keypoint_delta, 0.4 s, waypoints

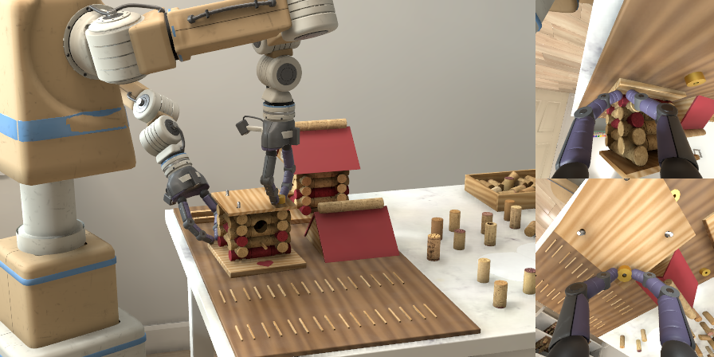R 16 516 1610, -1 100 0, 48 1 88, 16, tips 0 -17 145, 0 16 146. L -116 622 1679, 46 76 -45, 71 -1 71, 5, tips 0 10 146, 0 -11 147. Base. Camera 658, 0 29 96, 100 1 0

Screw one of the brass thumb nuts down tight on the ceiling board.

R500499499501501519500501483t500511496i500485494 L499506500504500507494500497t500505503i500498502 B500500500
